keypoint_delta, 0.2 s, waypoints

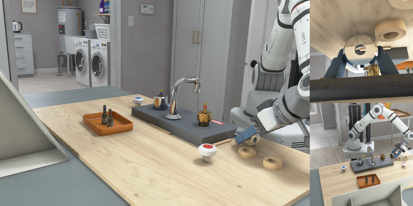R 251 274 723, -44 70 56, -78 1 -63, 50. Camera 1117, 1 26 97, 100 -3 0

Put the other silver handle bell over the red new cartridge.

R499484503493506488506499503
